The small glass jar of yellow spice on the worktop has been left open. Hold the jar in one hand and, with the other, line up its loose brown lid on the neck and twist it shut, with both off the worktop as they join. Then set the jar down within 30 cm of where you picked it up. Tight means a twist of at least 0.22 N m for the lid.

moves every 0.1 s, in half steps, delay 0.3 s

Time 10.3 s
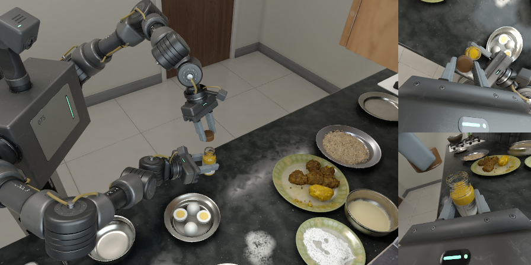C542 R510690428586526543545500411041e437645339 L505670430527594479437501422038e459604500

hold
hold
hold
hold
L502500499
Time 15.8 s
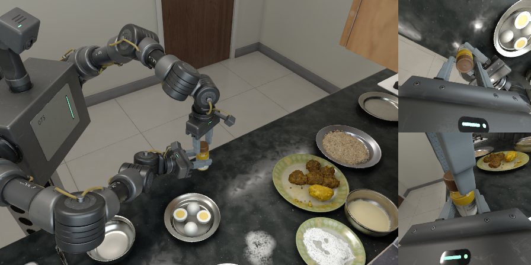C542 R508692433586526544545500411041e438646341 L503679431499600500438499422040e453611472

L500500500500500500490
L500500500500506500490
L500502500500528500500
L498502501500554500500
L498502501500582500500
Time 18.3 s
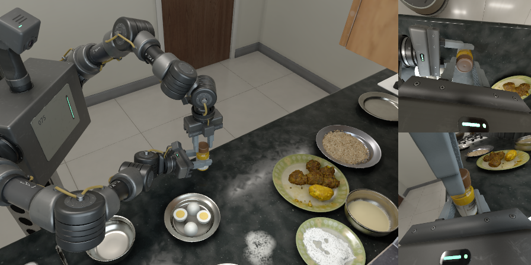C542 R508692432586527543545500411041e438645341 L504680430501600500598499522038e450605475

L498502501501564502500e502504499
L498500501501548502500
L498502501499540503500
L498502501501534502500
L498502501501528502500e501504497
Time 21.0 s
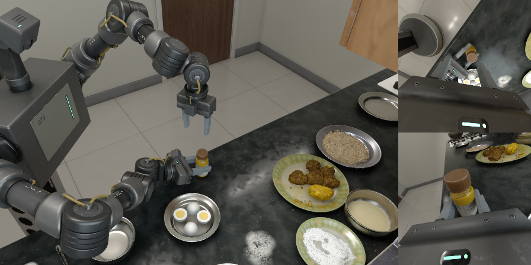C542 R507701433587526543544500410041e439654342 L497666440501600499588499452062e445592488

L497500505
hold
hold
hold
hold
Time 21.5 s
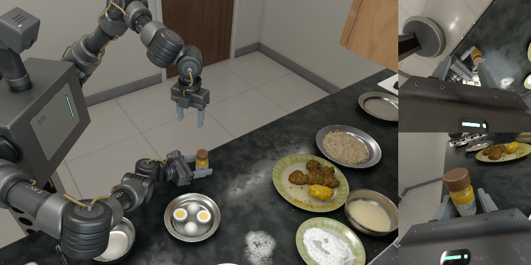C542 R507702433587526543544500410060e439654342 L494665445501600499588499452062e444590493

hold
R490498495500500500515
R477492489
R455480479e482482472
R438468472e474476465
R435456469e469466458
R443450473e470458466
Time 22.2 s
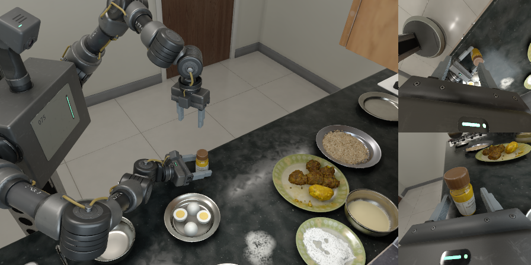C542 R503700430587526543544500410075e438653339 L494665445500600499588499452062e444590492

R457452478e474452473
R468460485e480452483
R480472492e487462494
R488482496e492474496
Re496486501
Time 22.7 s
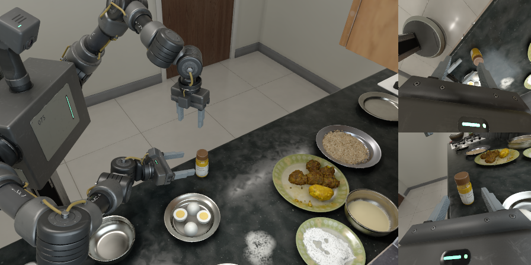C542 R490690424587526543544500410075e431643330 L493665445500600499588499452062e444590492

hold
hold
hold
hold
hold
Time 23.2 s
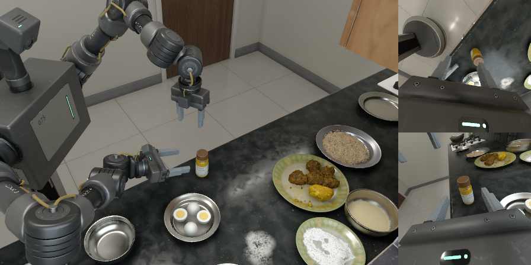C542 R488687423587526543544500410075e430639330 L494665445500600499588499452062e444590492

hold
hold
hold
hold
hold
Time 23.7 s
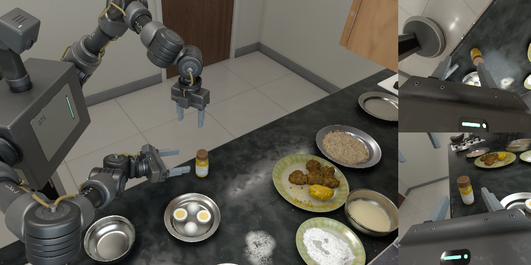C542 R488687423587526543544500410075e430639330 L494665445501600499588499452062e444590492

hold
hold
hold
hold
hold
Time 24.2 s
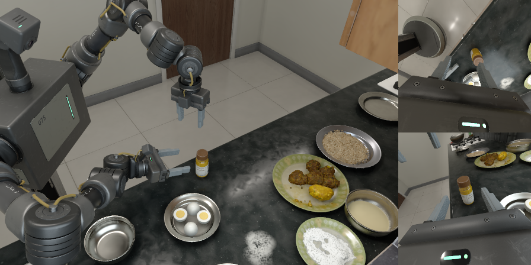C542 R488687423587526543544500410075e430639330 L494665445501600499588499452062e444590492

done
